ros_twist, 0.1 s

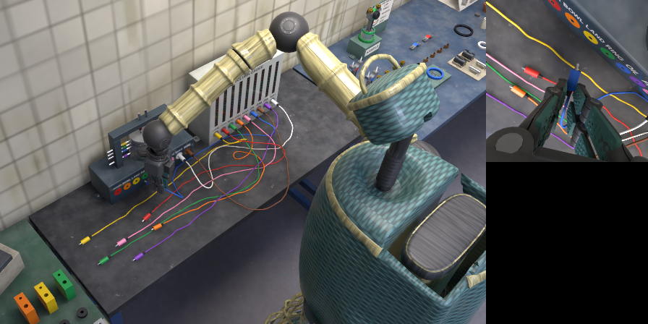R 668 200 913, 3 1 -100, 36 -93 0, 12. Base. Camera -266 881 2312, 44 -51 -74, -70 -71 7

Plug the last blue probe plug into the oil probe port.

twist: {linear: {x: 0.008, y: -0.112, z: -0.031}, angular: {x: 0.03, y: 0.00, z: -0.95}}
gripper: {position: 0.000}
cmd_vel: {linear: {x: 0.000, y: 0.000}, angular: {z: 0.00}}
